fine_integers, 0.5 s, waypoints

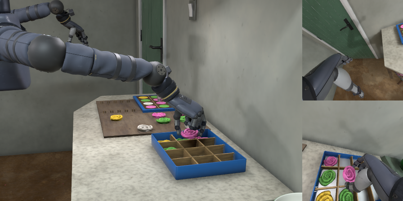R 597 -490 72, 10 16 -98, 86 -51 0, 33, tips 15 13 125, 15 76 125, 6 45 62, -10 42 56, -22 42 51. L 380 480 265, 0 0 -100, -88 -48 0, 96, tips 15 12 123, 21 -106 124, 4 -106 125, -13 -107 122, -28 -104 102. Base. Camera 148 -1454 436, 31 92 -24, 95 -32 0
59715,-48988,7230,-26415,-14974,-2538,3281,1509,1263,12452,1495,7576,12520,625,4512,6244,-1047,4211,5622,-2195,4193,5077,38015,47953,26531,26983,-16018,13,9600,1511,1199,12309,2107,-10566,12423,401,-10620,12530,-1251,-10689,12154,-2811,-10439,10221,0,0,0

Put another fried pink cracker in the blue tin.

59940,-49210,4606,-26395,-15066,-2410,1714,1605,2529,12339,1615,6435,12341,627,4433,6296,-1068,4233,5601,-2157,4192,5068,38015,47948,26527,26881,-16181,129,9600,1512,1198,12309,2107,-10566,12423,401,-10620,12530,-1251,-10689,12154,-2811,-10439,10221,1,0,0
